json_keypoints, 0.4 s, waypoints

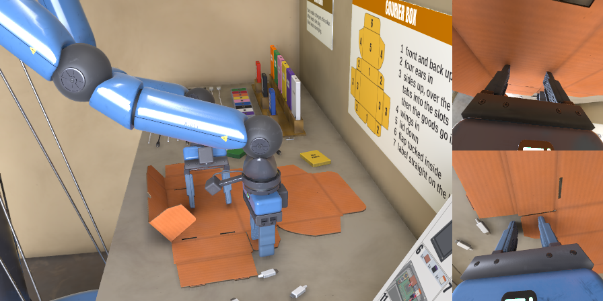R 620 -179 14, -2 6 -100, -33 94 7, 44. L 496 -35 20, 14 -53 -84, 97 25 0, 70. Base. Camera 683 -981 557, -14 91 -40, 99 12 -6
{"right": {"points": [622.3, -186.4, 133.9, 630.2, -208.9, 12.0, 608.9, -148.8, 16.3]}, "left": {"points": [479.5, 27.9, 121.2, 539.5, -24.1, 20.6, 452.5, -46.5, 20.4]}, "base": [0.0, 0.0, 0.000]}

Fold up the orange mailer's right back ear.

{"right": {"points": [618.8, -173.7, 128.5, 626.4, -195.1, 6.4, 604.9, -134.9, 11.3]}, "left": {"points": [480.6, 24.2, 103.2, 540.7, -27.2, 2.3, 453.5, -49.6, 2.0]}, "base": [0.1, 0.1, 0.000]}
